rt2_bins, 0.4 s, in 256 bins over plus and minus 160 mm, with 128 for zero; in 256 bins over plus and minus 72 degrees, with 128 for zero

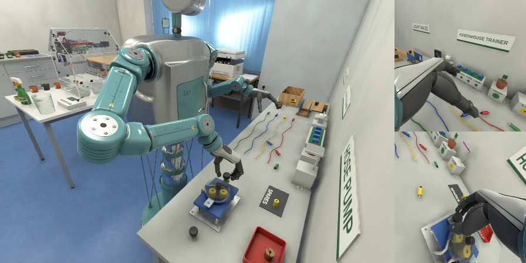R 394 -163 107, 0 -1 -100, 90 43 -1, 33, tips 15 22 125, 24 71 126, 6 71 125. L 395 343 202, 66 -40 -63, -59 -80 -11, 96, tips 15 12 123, 21 -106 124, 4 -106 125. Base. Camera 572 -658 575, -46 74 -49, 83 55 4

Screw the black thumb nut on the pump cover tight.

0 128 127 128 128 128 189 165 128 128 128 128 128 128 128 128 128 128 128 128 128 128 128 0 128 128 128 128 128 128 128 128 128 128 128 128
